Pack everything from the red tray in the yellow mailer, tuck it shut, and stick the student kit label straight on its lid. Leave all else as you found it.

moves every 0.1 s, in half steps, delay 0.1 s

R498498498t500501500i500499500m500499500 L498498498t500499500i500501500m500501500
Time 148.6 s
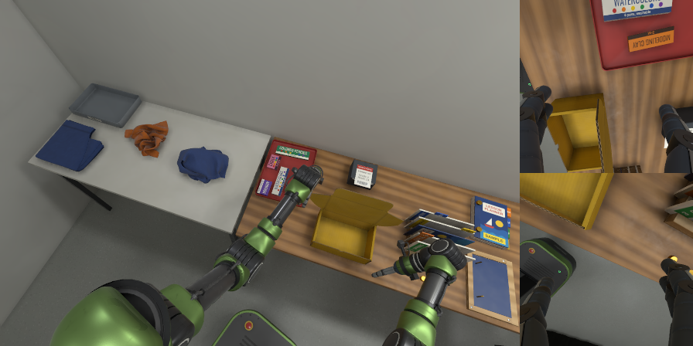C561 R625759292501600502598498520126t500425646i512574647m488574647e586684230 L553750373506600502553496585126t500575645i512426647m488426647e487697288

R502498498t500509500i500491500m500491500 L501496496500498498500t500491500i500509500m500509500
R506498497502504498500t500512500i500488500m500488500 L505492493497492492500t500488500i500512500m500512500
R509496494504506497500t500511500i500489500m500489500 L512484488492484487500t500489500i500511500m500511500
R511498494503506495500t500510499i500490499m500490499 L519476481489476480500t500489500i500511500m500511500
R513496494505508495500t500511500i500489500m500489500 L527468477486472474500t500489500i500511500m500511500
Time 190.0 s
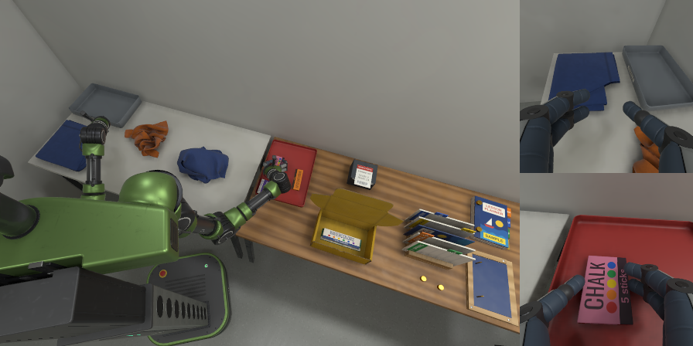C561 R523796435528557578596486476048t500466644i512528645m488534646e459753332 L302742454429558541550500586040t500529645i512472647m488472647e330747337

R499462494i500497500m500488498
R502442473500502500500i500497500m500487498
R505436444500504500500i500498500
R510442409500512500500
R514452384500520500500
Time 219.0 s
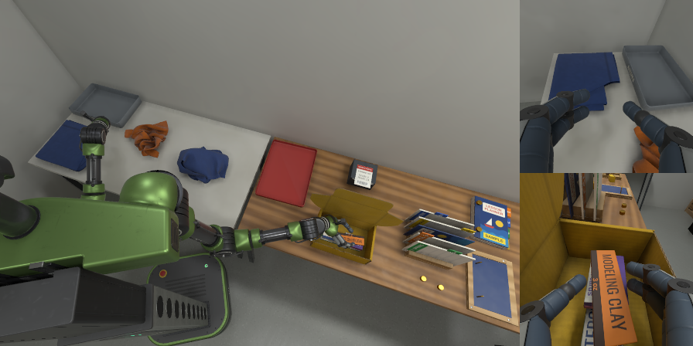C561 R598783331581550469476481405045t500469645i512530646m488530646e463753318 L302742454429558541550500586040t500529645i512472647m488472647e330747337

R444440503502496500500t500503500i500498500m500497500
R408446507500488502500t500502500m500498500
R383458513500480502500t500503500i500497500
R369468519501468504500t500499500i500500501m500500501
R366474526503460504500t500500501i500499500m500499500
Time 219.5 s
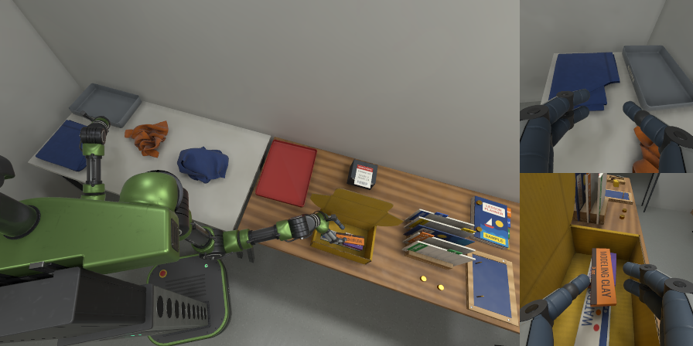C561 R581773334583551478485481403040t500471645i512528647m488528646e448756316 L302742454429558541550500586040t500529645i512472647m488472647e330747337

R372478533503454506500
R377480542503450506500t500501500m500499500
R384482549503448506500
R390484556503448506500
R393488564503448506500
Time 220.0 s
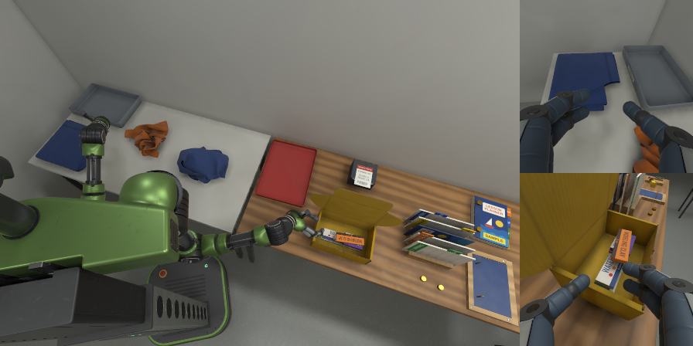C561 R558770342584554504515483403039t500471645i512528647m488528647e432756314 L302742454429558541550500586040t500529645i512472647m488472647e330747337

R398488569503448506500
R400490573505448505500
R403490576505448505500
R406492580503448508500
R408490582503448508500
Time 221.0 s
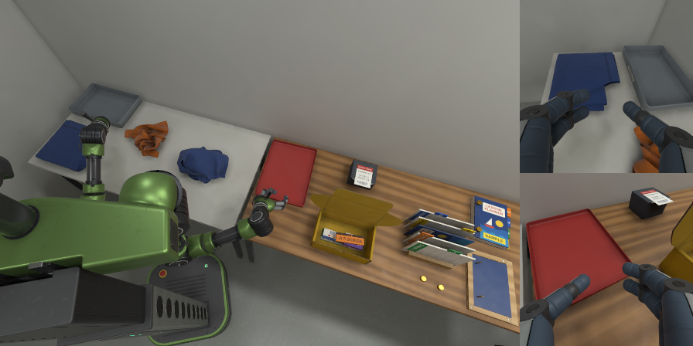C561 R517765376555559560578490439039t500471645i512528647m488528647e421755310 L302742454429558541550500586040t500529645i512472647m488472647e330747337

R410484581505448507500
R410482579505450507500
R410478579503450508500
R407476576503450506500
R405476574503448506500
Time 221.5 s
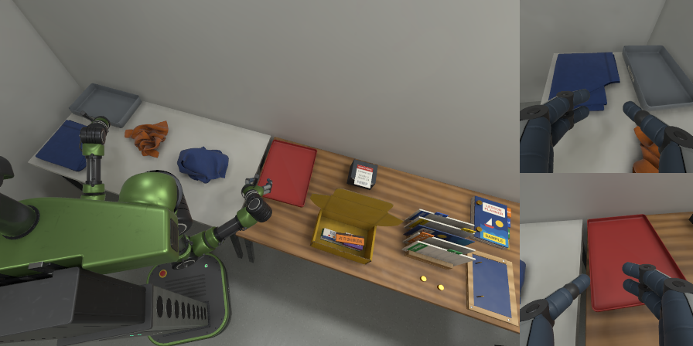C561 R498762393528559576595495469039t500471645i512528647m488528647e427756309 L302742454429558541550500586040t500529645i512472647m488472647e330747337

R404474572503448506500
R402474573503448508500
R400470573503450508500
R394470574503454506500
R394468574503462506500
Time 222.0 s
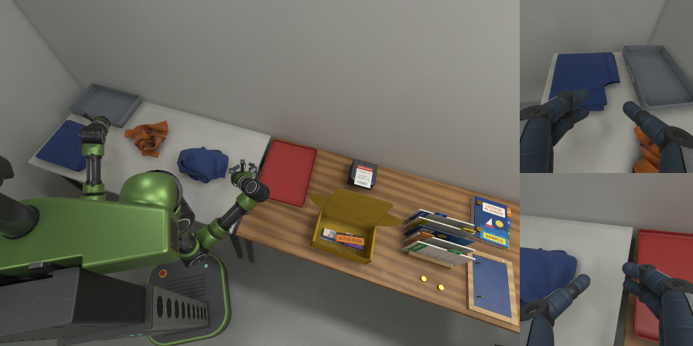C561 R478756409498558581600499503039t500471645i512528647m488528647e435756313 L302742454429558541550500586040t500529645i512472647m488472647e330747337

R397470567503470504500
R414476555
R433484539502490502500
R461492521
R481496509
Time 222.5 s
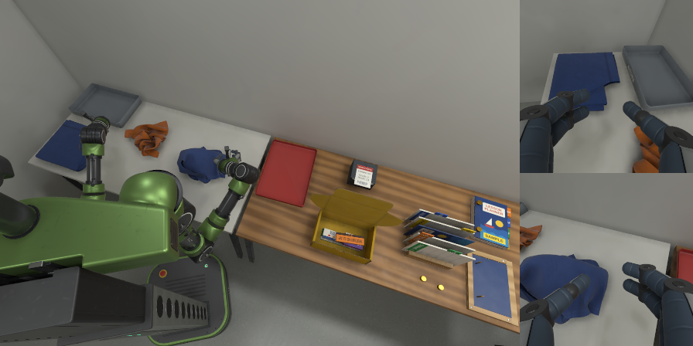C561 R462752419486558581599500516039t500471645i512528647m488528647e438757315 L302742454429558541550500586040t500529645i512472647m488472647e330747337

hold
hold
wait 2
R500492498 L500492498
R500482498e502484502 L500482498e500484502
R500468498e500470502 L500468498e500470502
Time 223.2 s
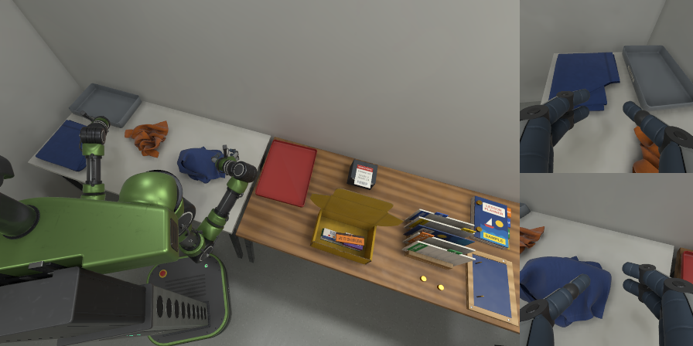C561 R460752420486557581599501517039t500471645i512528647m488528647e438757315 L302742454429558541550500586040t500529645i512472647m488472647e330747337

R500454498e500454500 L500456498e500454500
R499444496e502448502 L500444498e500446502
R499432496e505444505 L498432498e499442506
R499434496e503444506 L498434498e499442506
R500438498e503444504 L498438498e499442504
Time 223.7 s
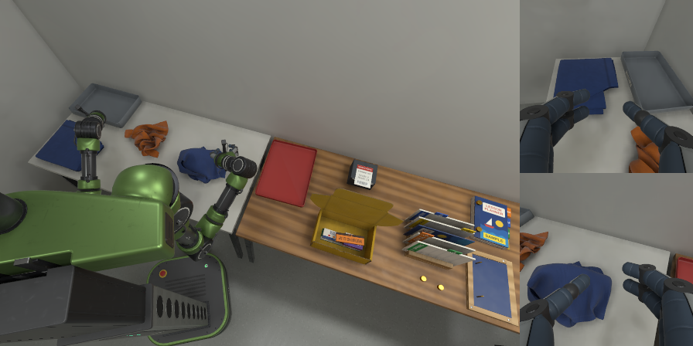C561 R460742420486557581599501517039t500471645i512528647m488528647e439749316 L302732454429557541550500586040t500529645i512472647m488472647e330739338

R500442498e502444502 L500444498e500444502
R500442498e502444502 L499442496e500444502
R498444498e500444502 L499444496e500444500
R498444498e500444502 L499444496e500444500
R498442498e500444502 L500442498e500444502
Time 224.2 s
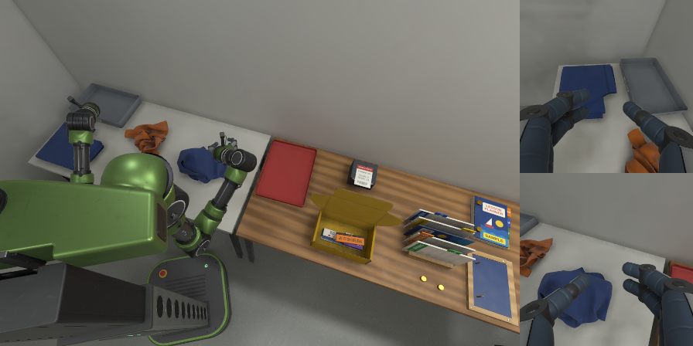C561 R460730420486557581599501517039t500471645i512528647m488528647e439737316 L302720454429558541550500586040t500529645i512472647m488472647e330727338

R500444498e500444502 L500444498e500444502
R500444498e500444502 L500444498e500444502
R500444498e500444502 L500444498e500444502
R499444496e500444500 L500444498e500444500
R499442496e500444502 L500442498e500444502
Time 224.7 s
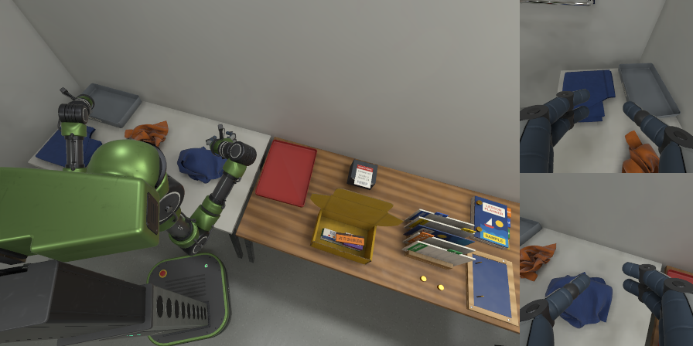C561 R460718420486557581599501517039t500471645i512528647m488528647e439724316 L302708454429558541550500586040t500529645i512472647m488472647e330714338

R499442496e500444502 L497442496e500444502
R500444498e500444502 L497444496e500444500
R500444498e500444502 L497444496e500444500
R500446498e500444500 L500446498e500444500
R498452498e498444498 L500452498e500446498
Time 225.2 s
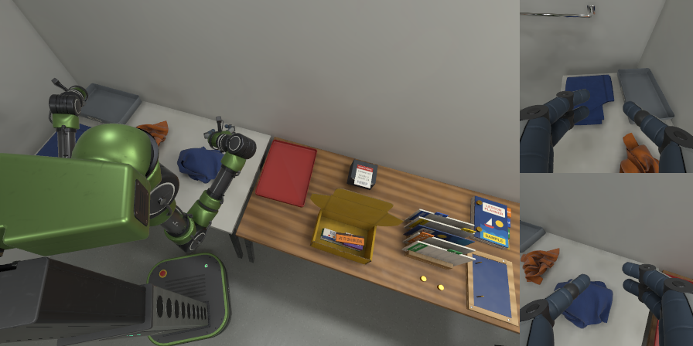C561 R460708420486557581599501517039t500471645i512528647m488528647e439715316 L302698454429558541550500586040t500529645i512472647m488472647e330705338

R498464498e497452496 L500464498e499454496
R497478496e498468498 Le500470498
hold
R499494496
R500496498
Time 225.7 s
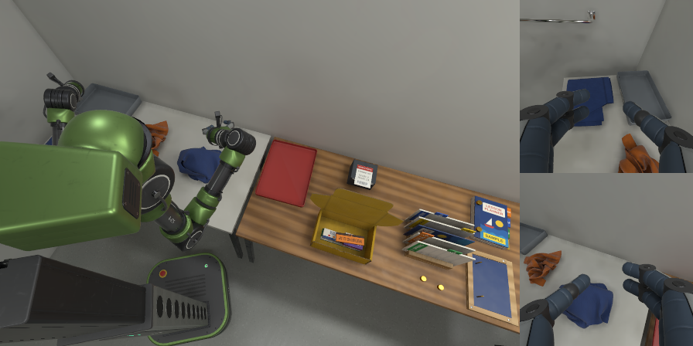C561 R460702420486557581599501517039t500471645i512528647m488528647e438707315 L302693454429558541550500586040t500529645i512472647m488472647e330697337

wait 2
L499496496
hold
B498496499
B496490496
B493484493
L508494497 B490478490
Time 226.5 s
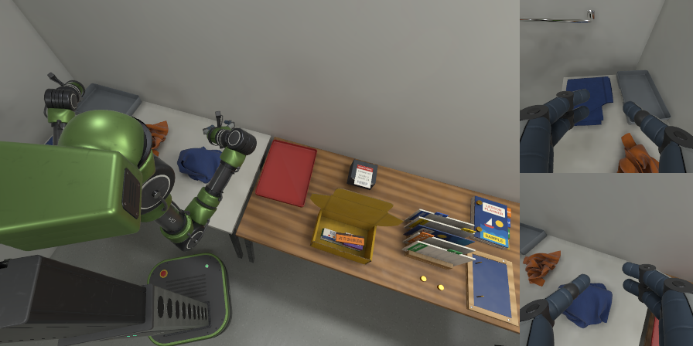C561 R463702419487557581599500516039t500471645i512528647m488528647e442707314 L305693454430558542551500586040t500529645i512472647m488472647e334697337

B487472488
B485467485
B482462483
B480457481
B478453479
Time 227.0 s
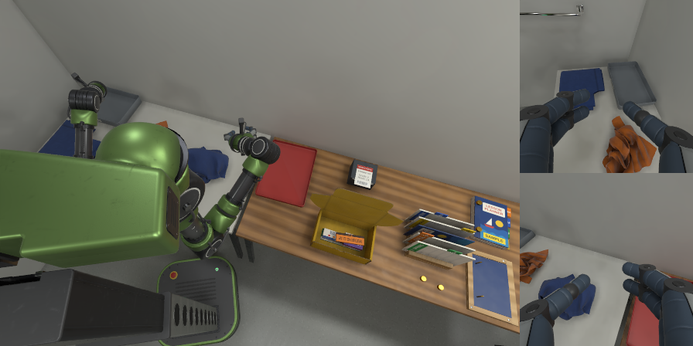C561 R485702411490557581599501512039t500471645i512528647m488528647e457707308 L329692453432558545555500584040t500529645i512472647m488472647e351697335

B476449477
B473445475
B472441474
B471438473
B470436472
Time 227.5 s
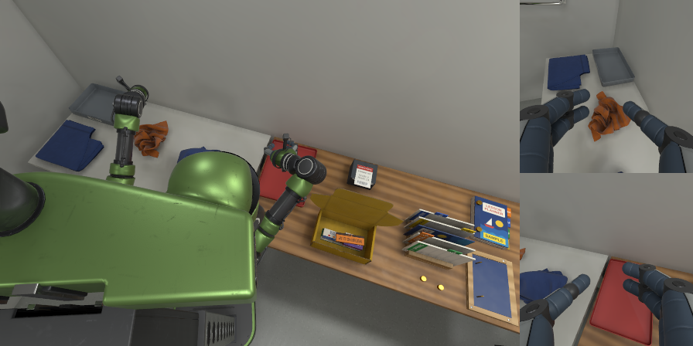C561 R524702393497557582600501503039t500471645i512528647m488528647e488707293 L372692449436558551562500579040t500529645i512472647m488472647e384697329

B468434470
B467433469
B467432469
B468432470
B468432470
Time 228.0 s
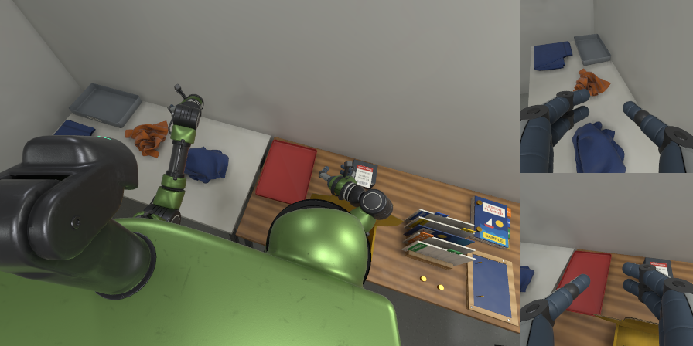C561 R572702366506557582600501492039t500471645i512528647m488528647e525707270 L427692438442558557570500571040t500529645i512472647m488472647e426697318

B468433470
B468434470
B469435471
B470437472
B471440473
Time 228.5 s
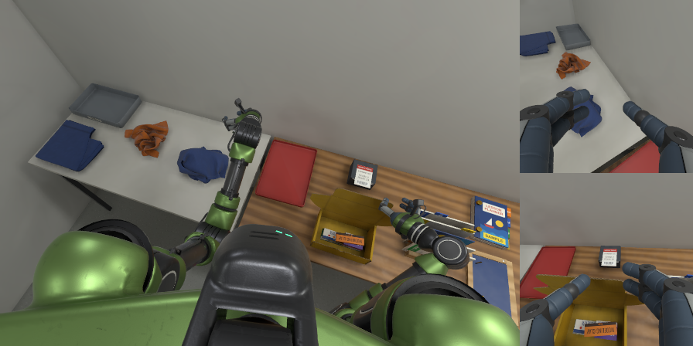C561 R617702334515557581598501482039t500471645i512528647m488528647e560707243 L481692421448558563577500563040t500529645i512472647m488472647e466697302

B473443474
B475447476
B477451478
B479455480
B481459482
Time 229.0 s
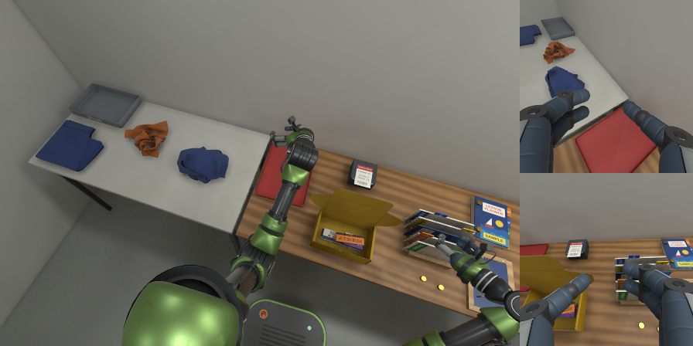C561 R655702300523557579596501472039t500471645i512528647m488528647e590707214 L527692401455557568583500555040t500529645i512472647m488472647e503697282

B483464485
B486470487
B489476489
B492482491
B494487494
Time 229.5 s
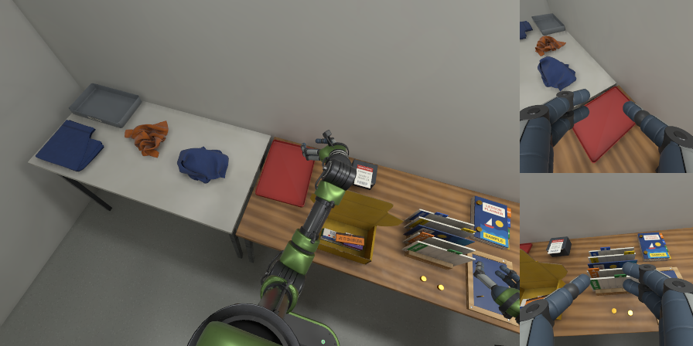C561 R672702281526557578594501467039t500471645i512528647m488528647e603707200 L551692388458557570586500551040t500529645i512472647m488472647e519697272

B497493497
hold
hold
hold
hold
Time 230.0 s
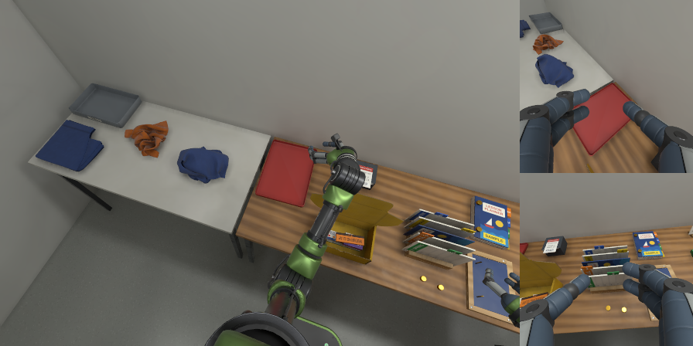C561 R675702279527557577594501466039t500471645i512528647m488528647e604707199 L553692387459558571586500550040t500529645i512472647m488472647e521697271

hold
hold
R497508505 L493516495500504500500
R492516513500498500500 L487536494500510500500
R486526525500494498500 L481556493500522502500
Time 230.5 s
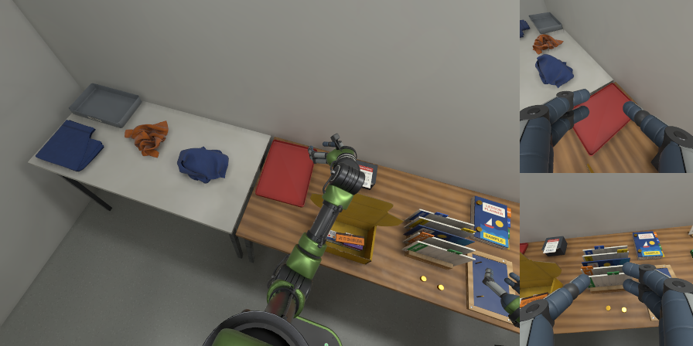C561 R675703279527557577594501466039t500471645i512528647m488528647e604707199 L553693386459558571587500550040t500529645i512472647m488472647e520698270

R485534531500490498500 L476566492499534504500
R482544537499486496500 L476568490499544504500
R482552541497480496500 L474564490499548504500
R483558545497476496500 L476560490499550504500
R483560547497472496500 L476558490499552504500
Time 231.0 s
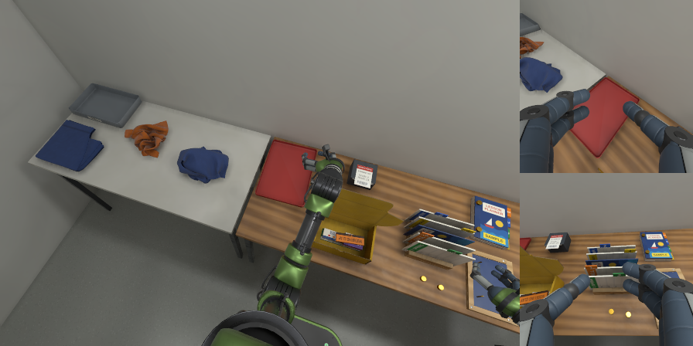C561 R672711287521557579597499475039t500471645i512528647m488528647e605707199 L550706385477557579596503526040t500529645i512472647m488472647e511702261

R482560550497470494500 L474556488499552506500
R482560550497468494500 L471556486499554506500
R482558552497468494500 L471552486501552504500
R482558552497468494500 L469554485499552504500
R482556554497468494500 L469552483499552504500
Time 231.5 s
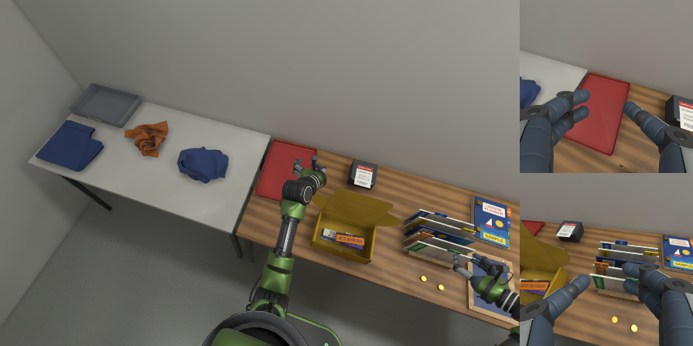C561 R668723297506558581600495496039t500471645i512528647m488528647e612706205 L545718383504558581599507490040t500529645i512472647m488472647e504704257

R483554557497468494500 L469550483499554504500
R481550560497468494500 L470550480499554504500
R481548560497468494500 L470550480499554504500
R477544560497468492500 L472552480499552504500
R476542563497468492500 L476552480499552506500
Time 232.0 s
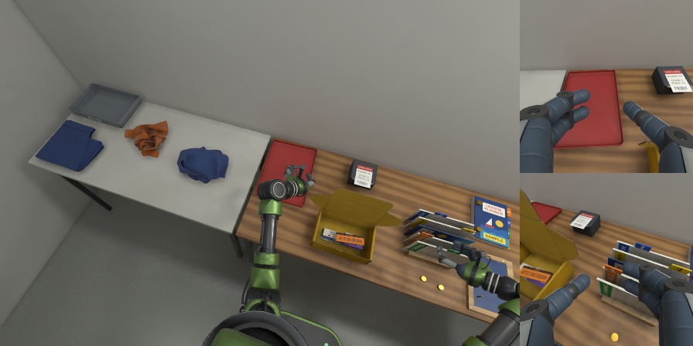C561 R664735309490560579598491518039t500471645i512528647m488528647e621703214 L540729379531559574589510455040t500529645i512472647m488472647e501703261

R471542561495468493500 L482554479499552506500
R467542560495468495500 L489554480499552506500
R465542558497468494500 L495556481499552504500
R463542557497468494500 L503556481497552505500
R460544553497470494500 L511554482497552507500
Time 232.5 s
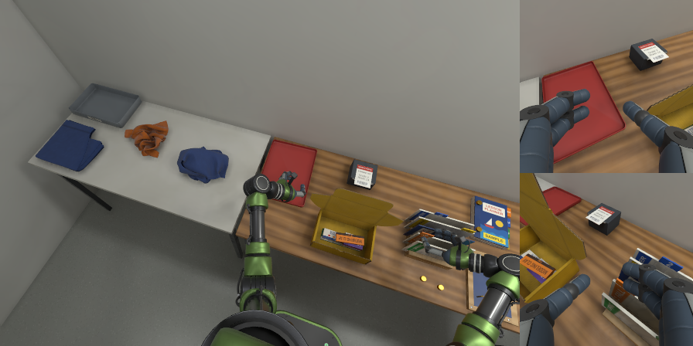C561 R658744322476563574591488540039t500471645i512528647m488528647e629699226 L538741375553561559566513426040t500529645i512472647m488472647e498700270

R457544549497472494500 L521552482497552507500
R459540545497478496500 L531548481499552506500
R464536538497482496500 L541546479499548506500
R467530532 L549540476499538504500
R474524525500492498500 L551532476499526504500
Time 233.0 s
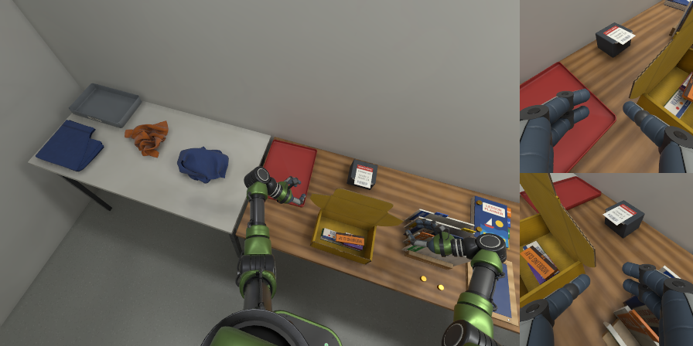C561 R650752332465565568582486555039t500471645i512528647m488528647e632693237 L544751372568564536536514408040t500529645i512472647m488472647e500693284

R482514513 L538520482
R491506506 L520510489500506502500
L507502495500502500500
hold
R498498498
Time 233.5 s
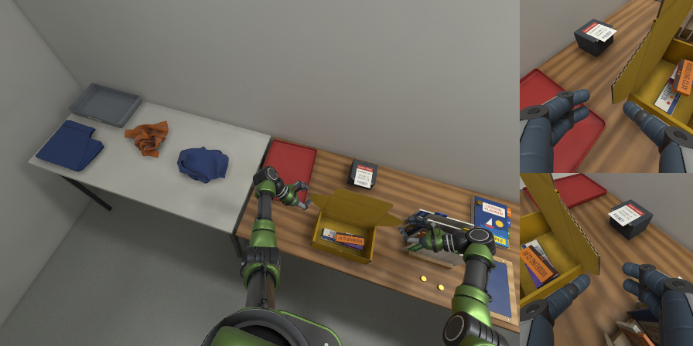C561 R647755334464565567581486557039t500471645i512528647m488528647e633692239 L550755369570565530528514405040t500529645i512472647m488472647e502692286

hold
hold
hold
R501498494
hold
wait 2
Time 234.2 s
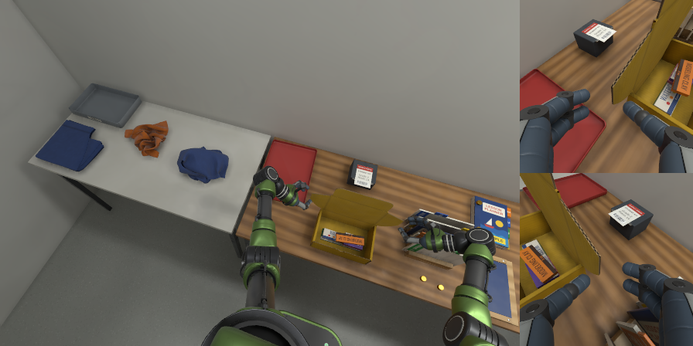C561 R647755334464565567581486557039t500471645i512528647m488528647e633692239 L550755369570565530527514405040t500529645i512472647m488472647e502692286

L502498498
hold
hold
R488502504 L509502494t500498500i500502500m500502500
R475508510500502500500t500503500i500496500m500496500 L519508491t500493499i500506499m500506499
R466512514t500504499i500497499m500496499 L528514485t500497499i500502499m500502499
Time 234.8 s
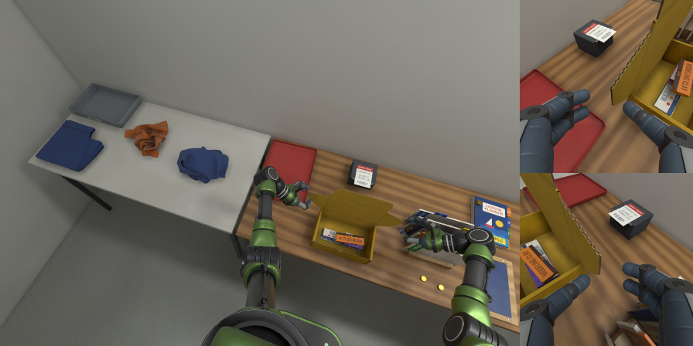C561 R646756335464565567581486557038t500472645i512527647m488527647e632692239 L551756369570565530527514405037t500527645i512473647m488473647e502692286

R461514512t500503500i500497500m500497500 L530514485500502500500t500492498i500507499m500507499
R463514512t500505499i500496499m500496499 L530514487t500499500i500501500m500501500
R467512509t500511497i500491498m500491498 L526512488t500493499i500505499m500505499
R479508505t500502500i500499500m500498500 L519508491t500503502i500499501m500499501
Rt500497501i500502501m500502501 Lt500503501
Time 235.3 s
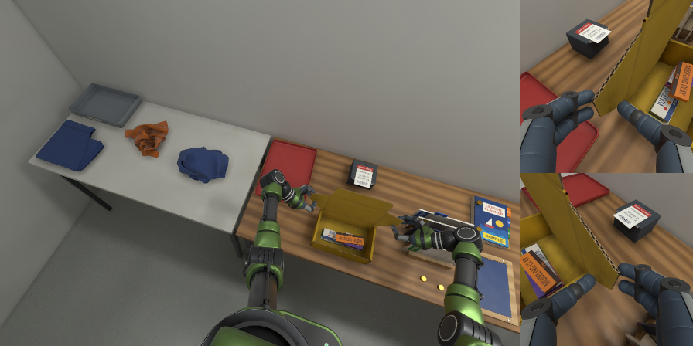C561 R639759337465565567581486557021t500481643i512520645m488519645e629693240 L557759366570565529527514405025t500521644i512478646m488478646e504692285

hold
Rt500502501i500498501m500497501 Lt500496500i500504500m500504500
Ri500496500m500495500 Lt500495500i500505500m500505500
Ri500495500 Li500505500m500505500
Rt500504500i500495500m500494500 Lt500495500i500505500m500505500
